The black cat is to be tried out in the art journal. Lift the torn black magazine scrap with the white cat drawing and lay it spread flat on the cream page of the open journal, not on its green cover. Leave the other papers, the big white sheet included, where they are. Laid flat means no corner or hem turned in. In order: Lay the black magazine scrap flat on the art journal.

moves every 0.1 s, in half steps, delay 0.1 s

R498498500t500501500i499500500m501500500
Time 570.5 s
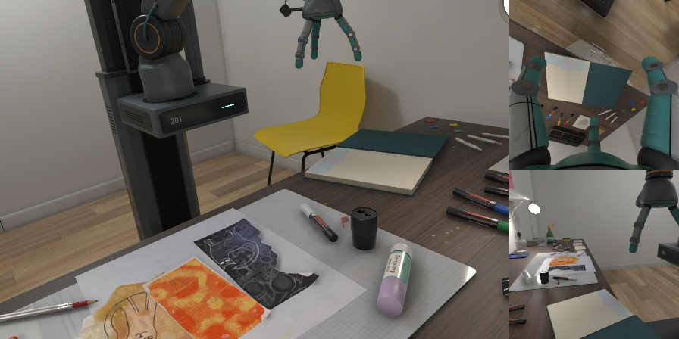C522 R539531493500600500579500562142t500418647i571541647m429541647e477424516

R494500490500508500500t500512500i490494500m510494500
R488504474502520502500
R480508456502534502500t500510499i491495499m509495499
R476510444502544504500t500507499i491495499m509495499
R472510440502548504500t500506500i490495500m510495500
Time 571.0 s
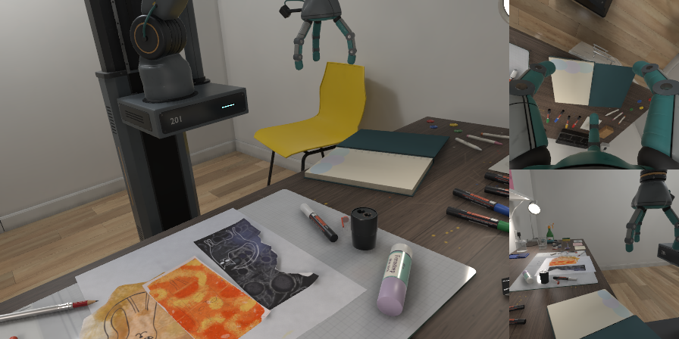C522 R536532488499600501587500549117t500433646i558533647m443533647e477425513

R472510438502550504500t500505500i490494500m510494500
R472512436502552504500t500506500i489494500m511494500
R472512436502552504500t500507500i490494500m510494500
R470514438504552504500t500508500i490494500m510494500
R470512438504550504500t500509500i490494500m510494500
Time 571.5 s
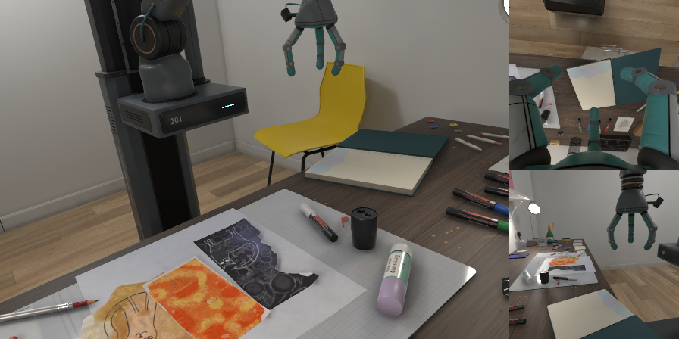C522 R531535476497600504599503515087t500443647i542524647m458524647e477427506

R470512438502552504500t500509500i490494500m510494500
R472512436502552504500t500509500i490494500m510494500
R472514436502552504500t500511500i490494500m510494500
R472514438502550504500t500512500i489494500m511494500
R472514438502550504500t500512500i489494500m511494500
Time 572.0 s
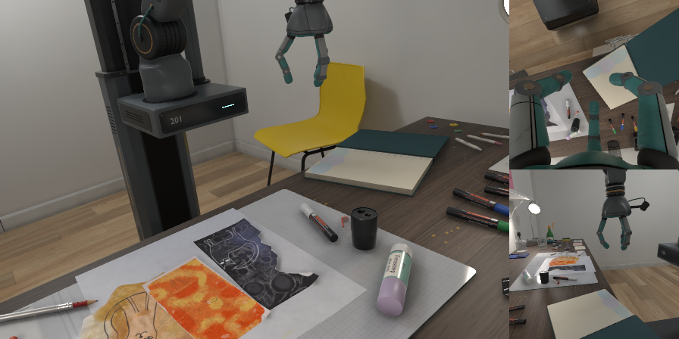C522 R525538463496600508598505480052t500459647i527516647m473515647e477430498

R472514438502550504500t500512500i489494500m511494500
R470514436502552504500t500512500i489494500m511494500
R470514438502552504500t500512500i495497500m505497500
R470514438502552504500t500512500i496497500m504497500
R472514438502552504500t500504500i498498499m502498499
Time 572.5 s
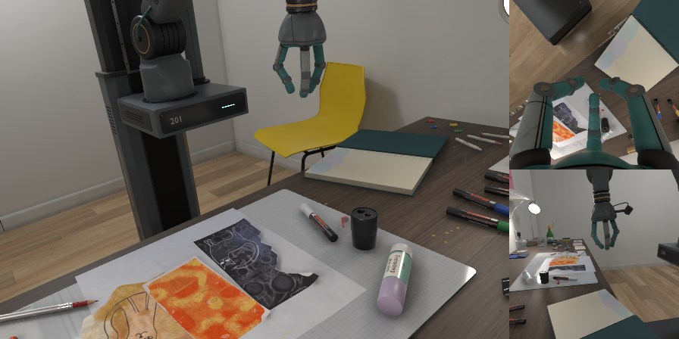C522 R520541451497599511584509446021t500479647i515509647m485509647e476434489

R472516438502550504500t500507497i488493494m512493494
R472516438502550504500t500505500i499500500m501500500
R470516438504550504500t500508497i492495496m508495496
R470516438502552504500t500513493i485491490m515491490
R470516438502552504500t500499501i504502502m496502502
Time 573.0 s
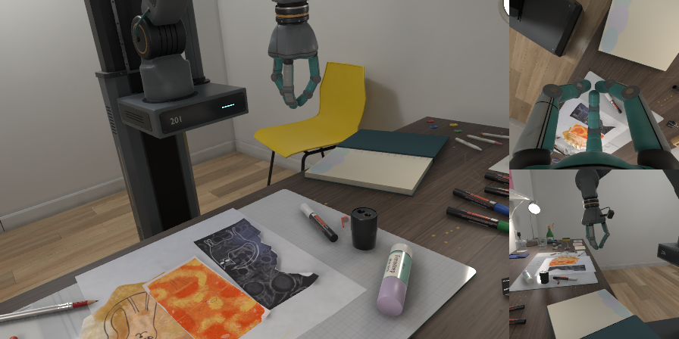C522 R514544438498599514560513421000t500490643i506502643m494502643e474439480

R472518440502552504500
R472518438502552504500
R472518440502552504500
R472518440502550504500
R472518440502550504500
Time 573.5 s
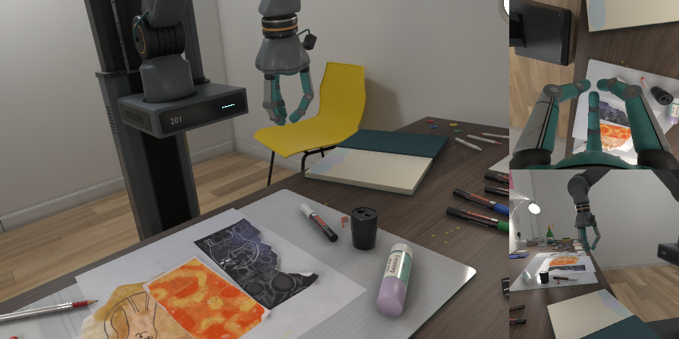C522 R509548426501599516527516405012t500485646i512507646m488507646e472444471

R472520440502550504500
R472520440502552504500
R472522440502552504500
R472522442502552504500
R472524442502552504500
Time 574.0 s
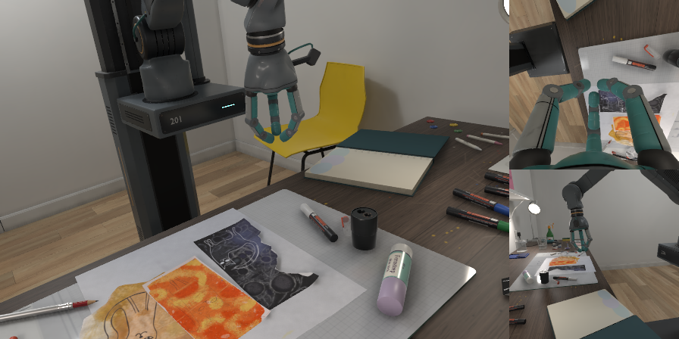C522 R503553413504598518491518402013t500485646i512507647m488507647e469452463

R472524442502552504500
R472526442502550504500
R472528444502550504500
R474530444502550504500
R474534448502552504500
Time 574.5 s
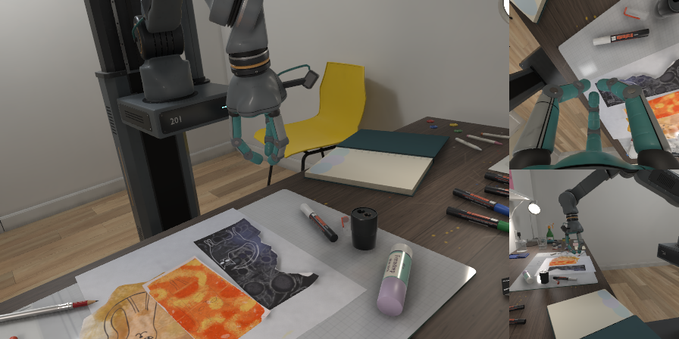C522 R498558402507598518457519412013t500485646i512507647m488507647e465461455

R476538450502552504500
R478542454502552504500
R482544462502548502500
R488542474502540502500
R492532486500530502500
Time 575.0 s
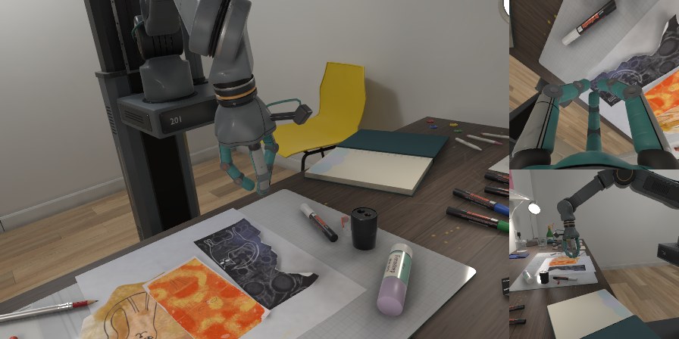C522 R494567393511598517429520432013t500485646i512507647m488507647e463471449

hold
hold
hold
hold
hold
hold
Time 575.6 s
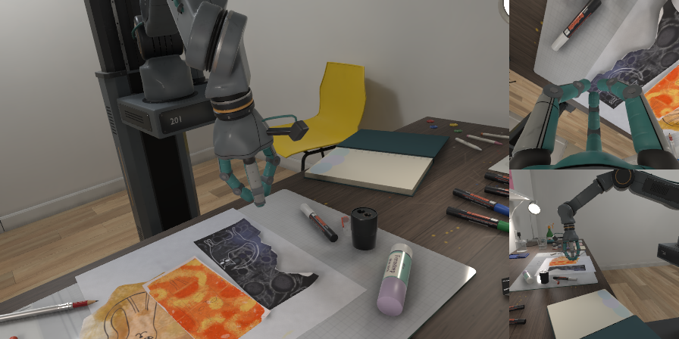C522 R494569392511598516424519438013t500485646i512507647m488507647e463472448

hold
R498496502
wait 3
R502526502
R504552502
R504576502
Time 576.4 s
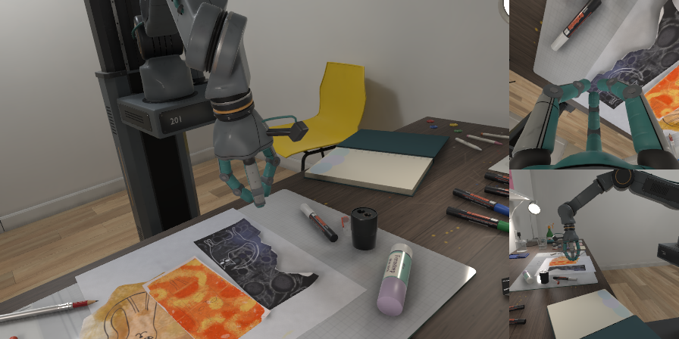C522 R494572392511598516424519438013t500485646i512507647m488507647e463474447

R502578500
R500570500
R500554500
R500532502
hold
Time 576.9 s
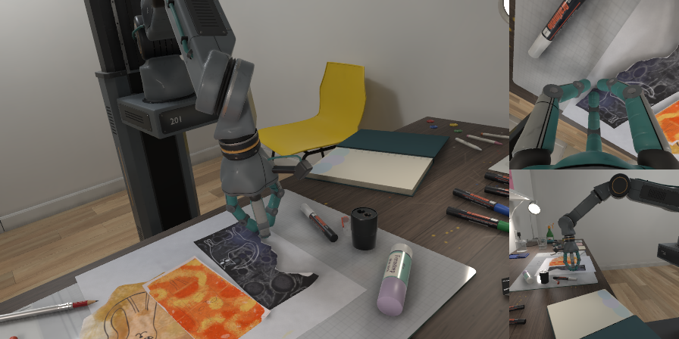C522 R494586392511598516424519438013t500485646i512507647m488507647e464482445

hold
R498502502
Ri501501501
Ri502502501
Rm500501500
hold
Rt500498500i505504501m497503500
R498500504m496503500
R498500508500500498500t500495500i508506502m493505501
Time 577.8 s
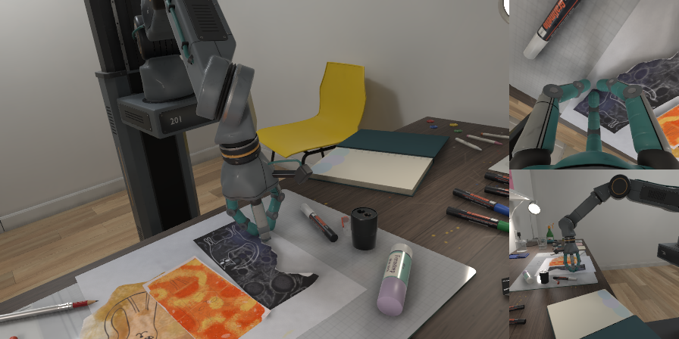C522 R494586392511598516424519437014t500484646i512507645m487507646e464482445

R498500508i508507503
R498500510498500498500t500495500i511508503m492505501
R496500510i510507503m493504501
R496500510t500496500i513509502m492505500
R496502510t500497500i512508502m493504500
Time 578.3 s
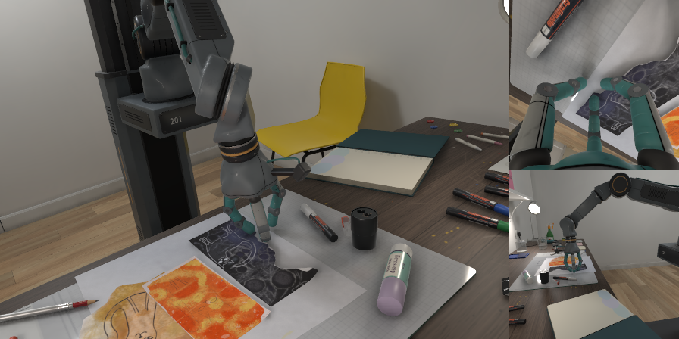C522 R494586394512598515424519437029t500478646i518511646m479513646e464480445

R498502508t500495500i513509502m493504500
R498502510i512508502
R498502510500500498500t500495500i513509502m494503500
R498502510i512508502
R498502510t500495500i514509502
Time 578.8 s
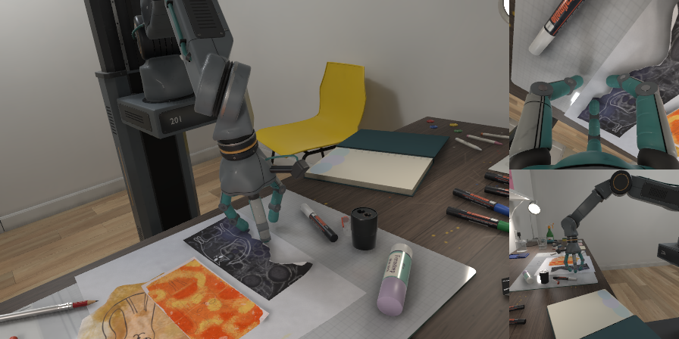C522 R494586395513598514425519437047t500471646i527516645m470517646e464478446

R496502508500500500500m501499500
R498502508t500495500i513508502m501500500
R498502510
R498502510t500496500i512508502m498501500
R498502510t500497500
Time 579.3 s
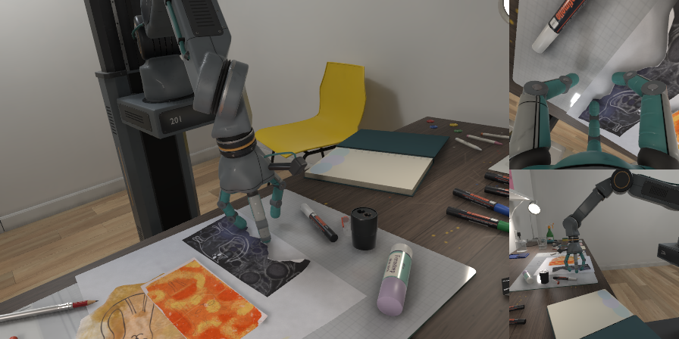C522 R494585397513598513425519437058t500465646i534520646m470518646e464476447

R498502510t500495500i512508501m496502500
R498504510i511507501
R498504510t500495500i511507501m495503500
R496504508
R496504510500500500500t500495500i511507501m495503500
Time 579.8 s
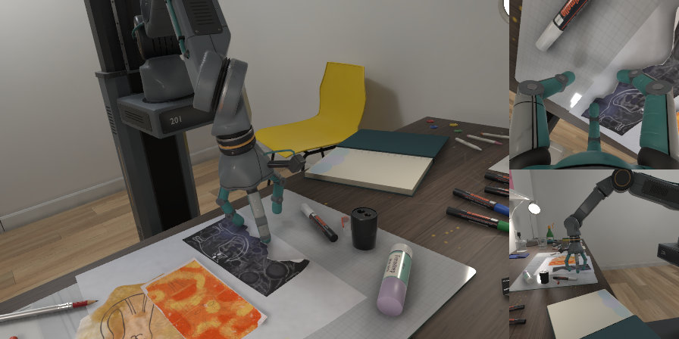C522 R493585398513598513424518437071t500458646i540524646m464521646e464474447

R496504510t500497500
R498502510t500495500i511507501m496502500
R498502508t500497500
R498502510t500495500i510507500m496502500
R498504510i507506500
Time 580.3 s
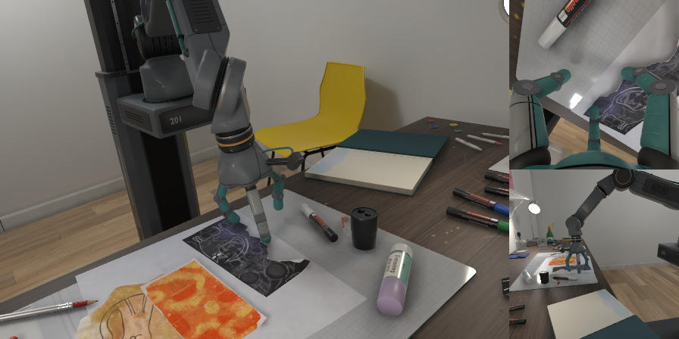C522 R493585400513598512425518437083t500452646i547527647m459524646e463472448

R498504510t500495500i508506499m495503500
R498504510i506505500
R496502510t500495500i507505500m495503500
R496502510i505504500
R496502510t500495500i506505499m496502500
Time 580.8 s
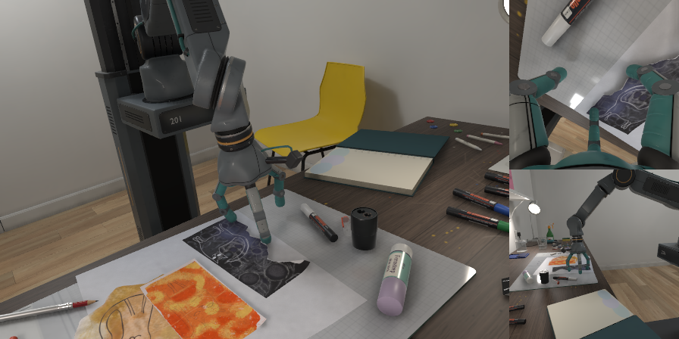C522 R493585401513598512424518437097t500445646i553530646m453527646e463470449

R498502510t500497500i504504500m497502500
R498502510t500495500i505505500m496503500
R498502508t500497500i503504500
R498502508t500495500i504504500m495503500
R496502508i503503500
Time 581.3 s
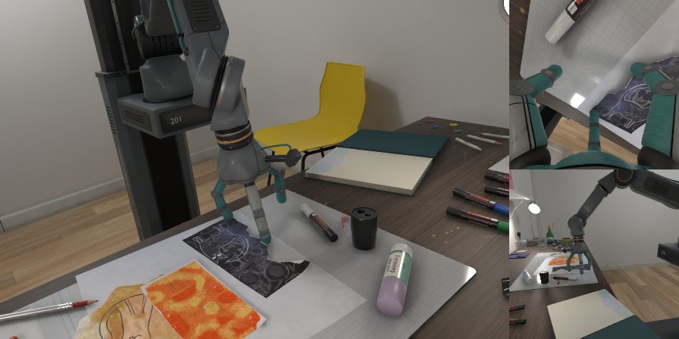C522 R492585403513598512425518437109t500439646i558533646m448530646e463469449

R496500510t500495500i504504500m495502500
R496500510
R498500510t500496500i504504500m496502500
R498500510t500497500i502503500
R498500510t500495500i503504500m496503500
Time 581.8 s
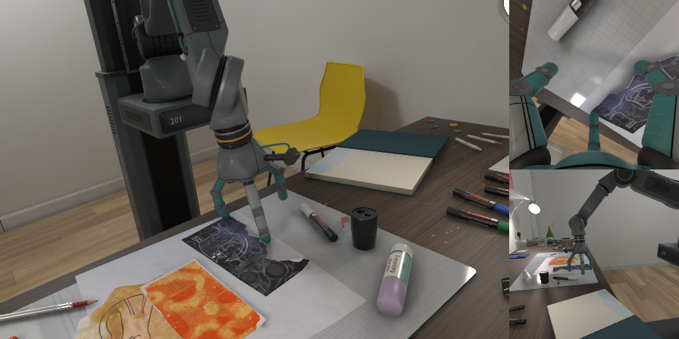C522 R492585405513598512425518437122t500433647i563536646m442533647e463468450

R496500510m497502500
R494500512500500498500i500502500
R488500518496500494500
R482498526492500490500i497499501
R478498532488500488500i497498501
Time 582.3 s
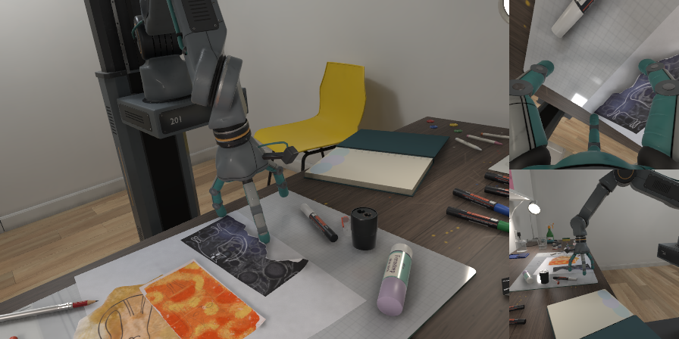C522 R491585407515598511425518437130t500428647i565539646m439536647e462465451

R474496532488500488500i497497500
R474496532
R474498530
R476500530i500499500m499500500
R478500528
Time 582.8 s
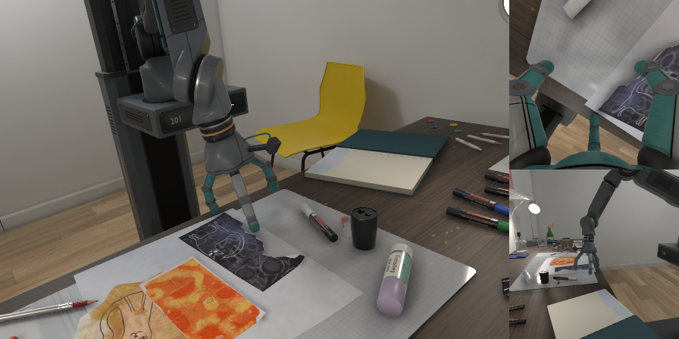C522 R487585413520598505426519435126t500428647i562536646m440535647e459459453

R484500520
hold
Rm498500500
hold
Rm497501500
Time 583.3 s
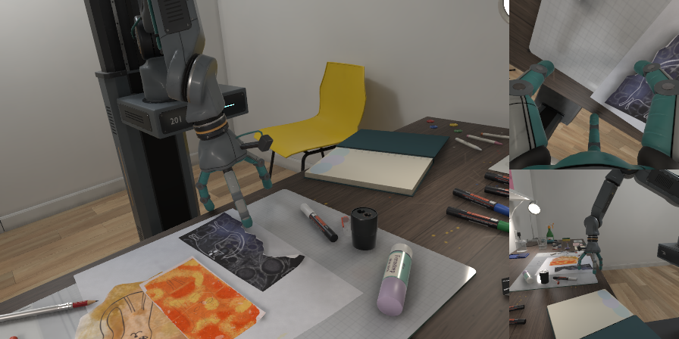C522 R484585416520598505426519435126t500429647i562535646m439535647e458458454

hold
R500492500
R502480498t500503500i498499500m500499500
R502474496i495497501m504498500
R502472494500498502500t500507501i491495502m509495502
R504478490t500503500i497499500m504498500
R506482488502496502500t500501500i497499500m502499500
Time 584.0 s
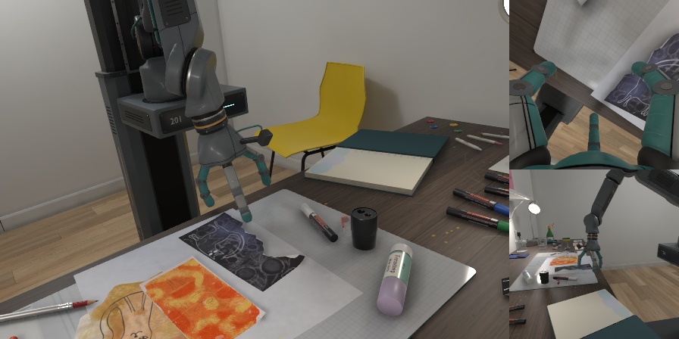C522 R484581415520598506426519435115t500434647i556532648m443533648e457455455

R508486484504496502500t500497500i501501499m498501499
R508486482504494502500t500502499i497498499m502499499
R510488478504496504500t500505500
R512490476502496504500t500506500i496497500m503498500
R514492474502496504500t500504500i497498500m504498500
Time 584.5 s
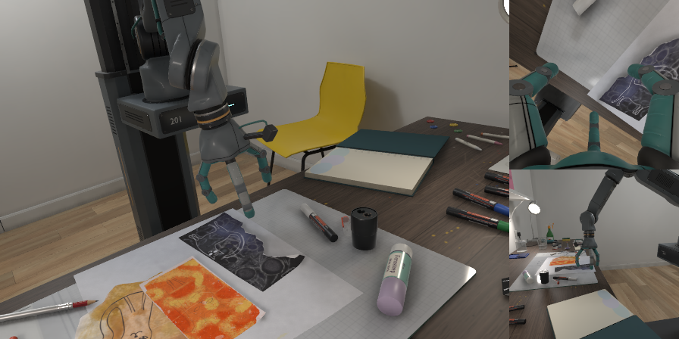C522 R486578412518598508428519433109t500437647i553531646m445531647e459457455

R514494474502494502500t500503500i496498500m504498500
R514498472502494502500t500502500i497498500m504498500
R514500472502496502500t500503500i496498500m504498500
R514502474502496502500t500503500i496498500m504498500
R512504476504496502500t500506500i495497500m504498500
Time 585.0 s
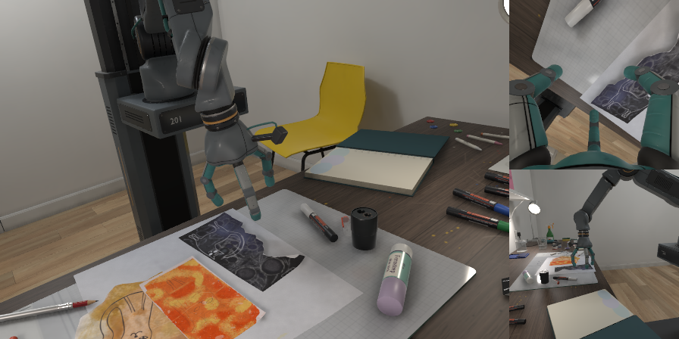C522 R489578406516598511430519431098t500442647i548528646m451528647e460462452

R510506478504496502500t500503500m504498500
R508510480502496504500t500505500i496497500m504497500
R506512484502496504500t500502500i497498500m504497500
R504514488502494502500t500503500m504498500
R502518492502496502500t500504500
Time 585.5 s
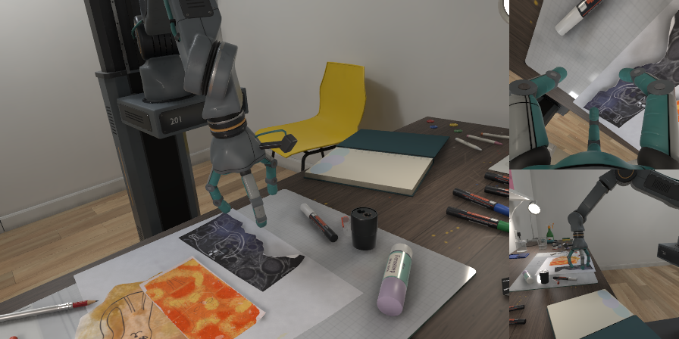C522 R491580402513598513431519430085t500447647i542524646m456525647e462468450

R500522496t500505500m502499500
R500524500t500503500i495497500m505497500
R500524502i499500500m501500500
R500516500
R500510500m498501500
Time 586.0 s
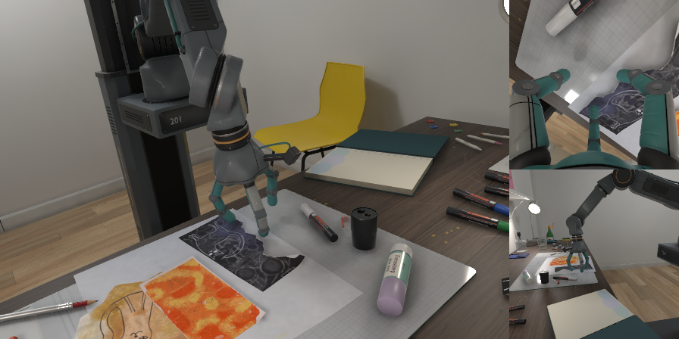C522 R491585401512598514432519429077t500452647i540523646m460523647e463472448

hold
Ri502501501
R498502502
Ri503502501
Rt500498500i506504501m496502500
R498502504i507504501
R498502506t500496500i510506500m493504500
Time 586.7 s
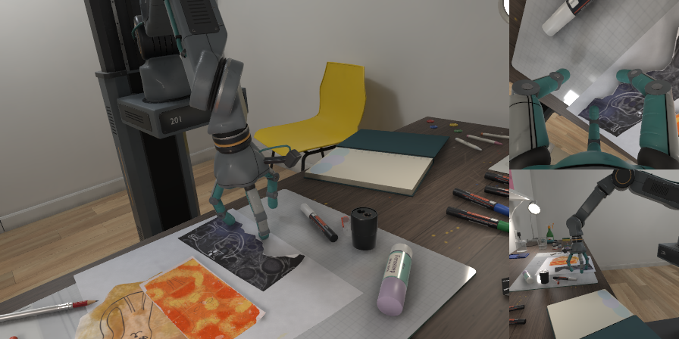C522 R491585401512598513432518429081t500451647i540523646m457524646e463472448

R498502508i510506500
R496502510t500495500i511507500m493504500
R496502510i510506500m494504500
R496502510t500495500i511507500m493505500
R498502508
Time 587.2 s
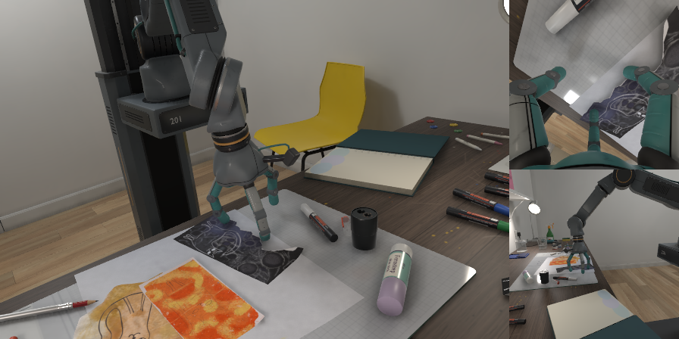C522 R491585402512598513432518429099t500444647i551529646m449529646e463470449

R498502508t500496500i509507500m494504500
R498502508t500497500
R496502510t500495500i507506499m495503500
R496502510i504504499
R496502510t500495500i504504499m495502499
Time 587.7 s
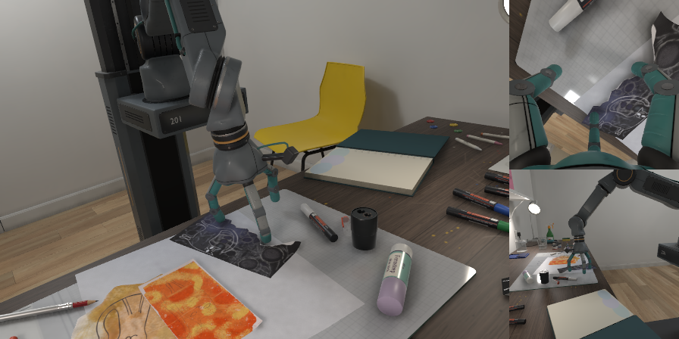C522 R490585404512598513432518429116t500438647i560535646m443533647e463469449

R496502510t500497500
R496500508t500496500i502502500m495502499
R496500508m499500501
R496500508t500495500i501501501m499501501
R496500510i500501501m501500501
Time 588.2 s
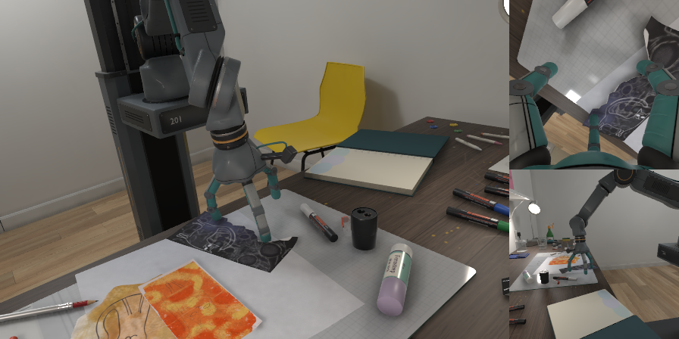C522 R490585405512598513432518428126t500432647i564538645m439535646e463468450

Rt500498500i499500501
Ri497499501
R498500504i495498501
Ri494497501m500499500
Ri494497501
Ri494497502
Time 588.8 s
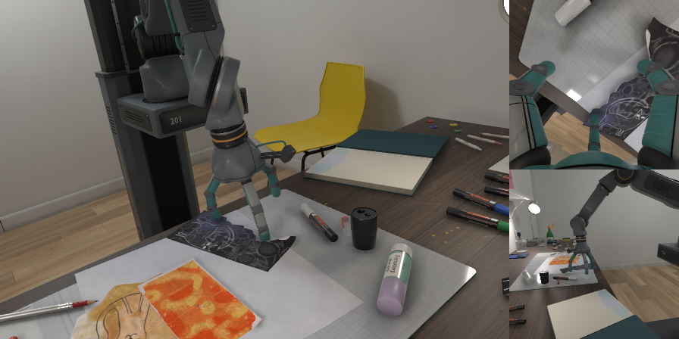C522 R490585406512598513432518428126t500430647i563537646m439535647e462468450

Ri495497502m501499500
Ri495497502
R496500506500500498500i495497501
R490500518496500494500i494497501
R484500528494500490500i495497501
R480500536490500486500i500499500m499500500
R480498536490500488500i502501499
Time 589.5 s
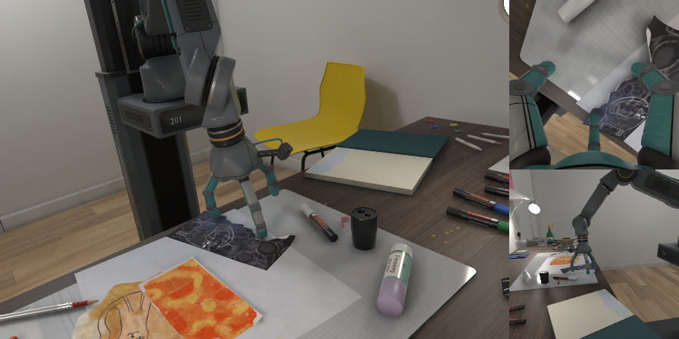C522 R488585408515598511433519428121t500430647i557533647m440535646e460464451

R482496536i503502499
R486498538
R488500538
R490500536m498500500
hold
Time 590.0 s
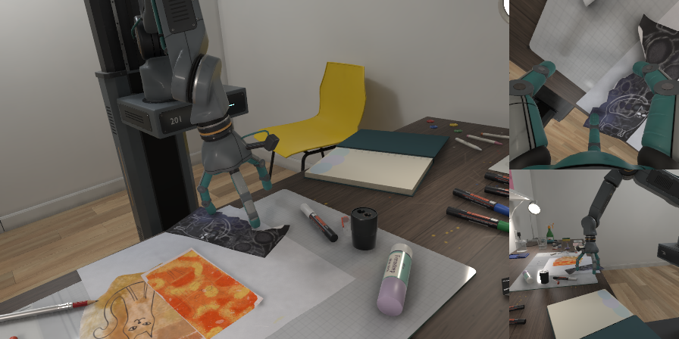C522 R485585416519598507434518427123t500430647i560535646m441535646e459458454

hold
hold
hold
R500486502
R498474502500500496500t500501500i499499501m500498501
R492464502496500492500t500505500i494496501m507496501
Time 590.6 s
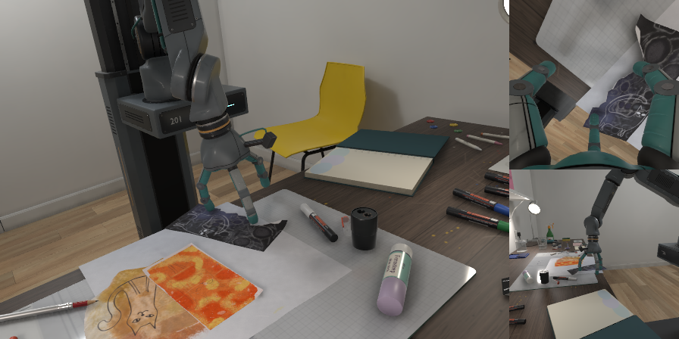C522 R485584418519598507434518427124t500430647i560535646m439535646e458457455

R486462504494500488500t500508501i490494502m511494502
R476466508494500484500t500500499i499500500m500501500
R470468512492500482500t500503500i497498500m502499500
R462474514492500482500t500500499i501501499m499501499
R458478514492500482500t500500501i499500499
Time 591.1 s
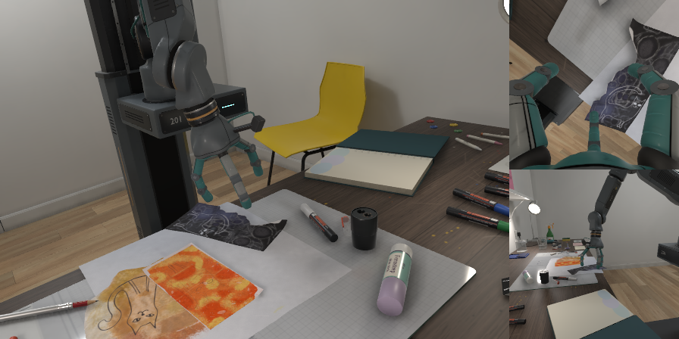C522 R481577419528596503436521426110t500436647i554531647m445532648e452450458

R454484516492500482500t500505500i494496500m506496500
R450486516492500482500i497498500m503498500
R448492516492500482500m503498499
R448496516492500482500t500501500i498499500m501499500
R448502514492500482500t500504500i493496500m506496500
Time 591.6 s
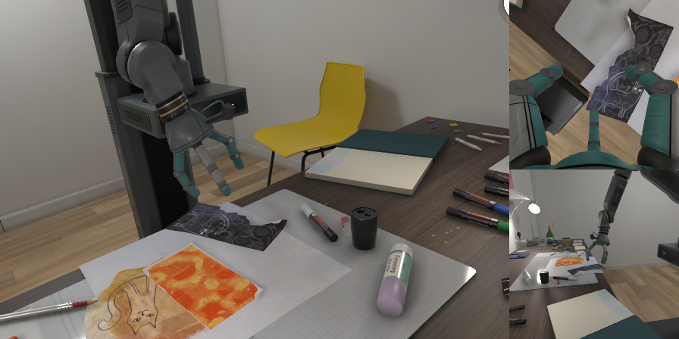C522 R472574422540592498439525425101t500441647i550529647m449529647e441446458

R450508514492500482500t500503500i497498500m504498500
R454514512492500482500t500504500
R458520510492500482500t500500499i498499500m502499500
R462528508492498484500t500504500i493496499m506497500
R468534504492498484500i497498500m504498500
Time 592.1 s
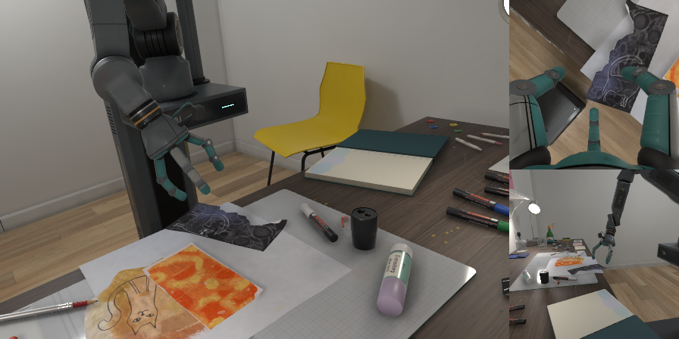C522 R463577424551586493442528424091t500445646i546526647m454526647e430450455

R476540500492500482500t500505501m502499500
R484542496492500482500t500501500i499500500m501499500
R490532496t500503499i494497499m506496499
Rt500502500i500500499m500500499
Rt500501500i502501500m498501500
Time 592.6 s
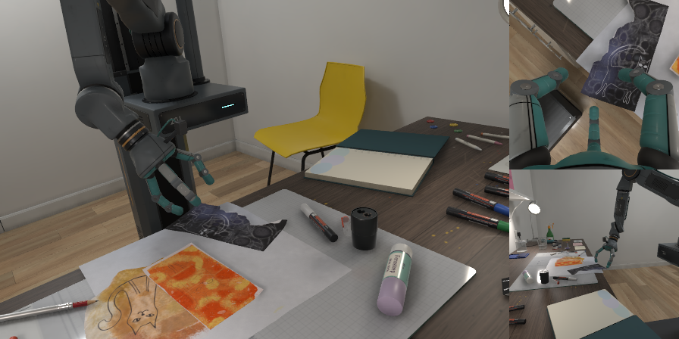C522 R459584424560579489446531422078t500450646i540523646m460523646e423458450

hold
hold
hold
R508506494t500502500i497498500m503498500
R514514486t500506499i492496499m508496499
R520518480t500505500i496498500m504498500
